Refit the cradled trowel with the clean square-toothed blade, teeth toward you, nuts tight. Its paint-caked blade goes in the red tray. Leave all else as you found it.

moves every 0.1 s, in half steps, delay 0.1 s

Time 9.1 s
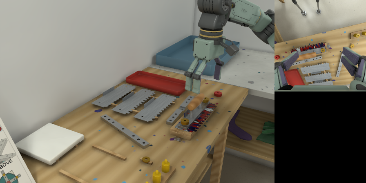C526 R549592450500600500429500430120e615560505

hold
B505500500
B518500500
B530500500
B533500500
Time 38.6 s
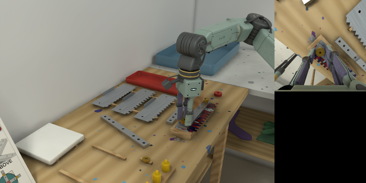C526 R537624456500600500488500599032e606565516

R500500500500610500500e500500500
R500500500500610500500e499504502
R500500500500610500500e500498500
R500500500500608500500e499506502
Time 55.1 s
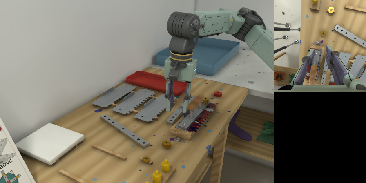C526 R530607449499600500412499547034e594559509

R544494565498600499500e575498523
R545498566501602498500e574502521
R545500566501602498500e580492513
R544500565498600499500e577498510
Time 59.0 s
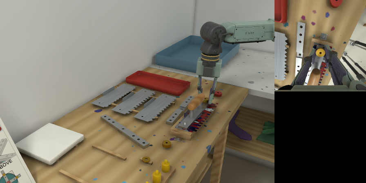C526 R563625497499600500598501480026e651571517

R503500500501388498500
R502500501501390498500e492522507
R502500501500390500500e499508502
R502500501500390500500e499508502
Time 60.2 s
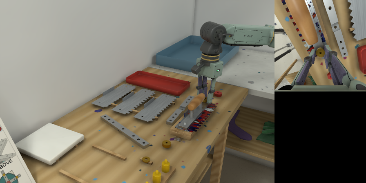C526 R563625496500600500432500574025e649577520

R499500502502390501500
R500500500502388501500e501496498
R500500500500388500500e501494498
R500500500500390500500e501494498
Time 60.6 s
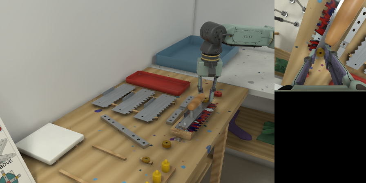C526 R563625496500600500400500500025e649578520

R500500500500386500500e500500500
R500500500500388500500e499506502
R500500500500390500500e503498500
R500500500500388500500
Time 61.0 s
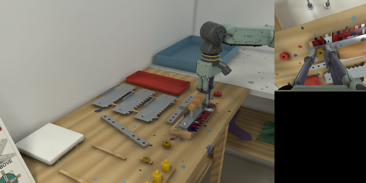C526 R563625497500600500433500426025e649578520

R500500500500398500500e495526506
R500500500500436500500
hold
hold
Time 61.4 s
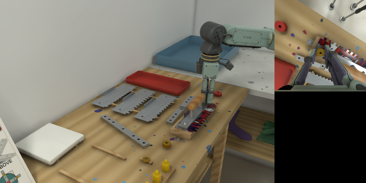C526 R563625497500600500496500400025e648581520

hold
R501500498500522500510
R501500498500548500507
R501500498500576500500
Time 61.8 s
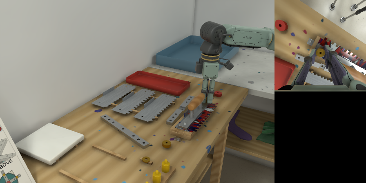C526 R563625497500600500491500400025e648580520

R500500500500598500500
R500500500500610500500e510454487
R500498500500612500500
R500498500500610500500
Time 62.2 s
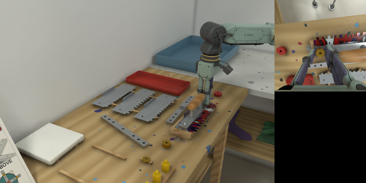C526 R563625496500600500430501429032e650573518

R499500502499612502500
R500500500499610502500e506484492
R500500500500610500500e504490495
R500500500500610500500e499504502
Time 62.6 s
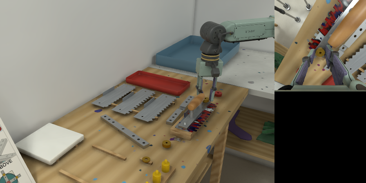C526 R563625496500600500400500503032e651566516

R500500500500608500500e503498500
R500500500500608500500e501496498
R500500500500610500500e501496498
R500500500500612500500e500502500
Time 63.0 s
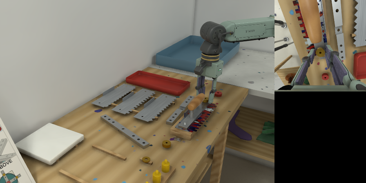C526 R563625497500600500435500576032e651565515

R500500500500610500500e501498498
R500500500500610500500e500502500
R500500500500612500500e500500500
R500500500500612500500e499512504
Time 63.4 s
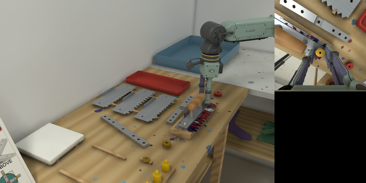C526 R563625497500600500512500599032e651565515

R500500500500610500500e500500500
R500500500500610500500e501496498
R500500500500610500500e501494498
R500500500500610500500e500500500
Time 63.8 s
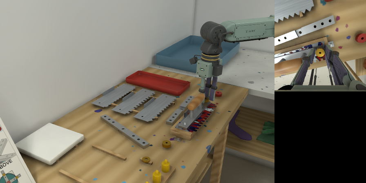C526 R563625496500600500581500558032e652565515

R500500500500610500500e498498499
R500500500500612500500e499512504
R500500500500612500500e500500500
R500500500500612500500
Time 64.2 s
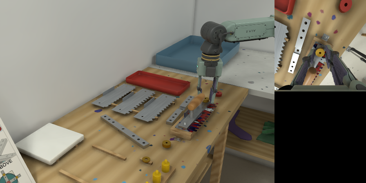C526 R563625496500600500598500480032e652565516

R500500500500602500500
R500500500500564500500
R500500500500524500500
hold
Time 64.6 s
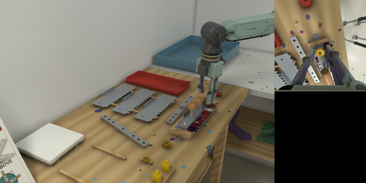C526 R563625496500600500562501422032e652559513

hold
R500500500500476500468
R500500500500452500500e498530513
R500500500500424500500
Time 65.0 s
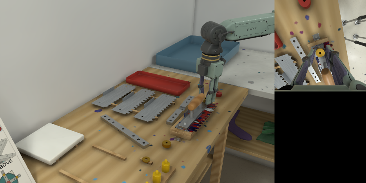C526 R563625496500600500566500425031e652559513

R500500500498400499500
R500500500498392499500
R502500501500392500500
R502500501500392500500
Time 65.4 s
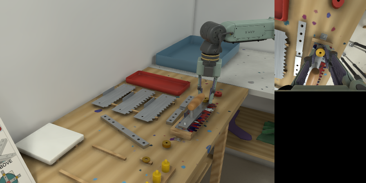C526 R563625496500600500599500484025e651569517

R502500501502390501500e492548514
R502500501502388501500
R502500501500390500500e498512503
R502500501500392500500e500500500
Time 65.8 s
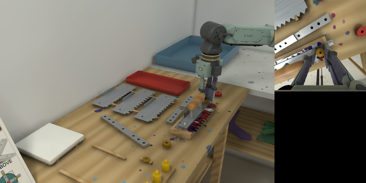C526 R563625496500600500578500562025e649578520

R502500501500390500500e501496498
R502500501500388500500e501496498
R502500501500388500500e500502500
R502500501500392500500e501494498
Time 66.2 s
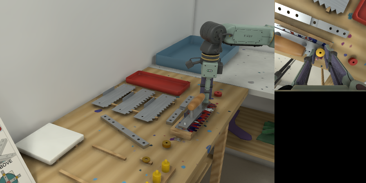C526 R563625496500600500507500600025e649578520

R500500500500390500500
R500500500500388500500e501494498
R500500500500390500500e501494498
R500500500500388500500e501494498
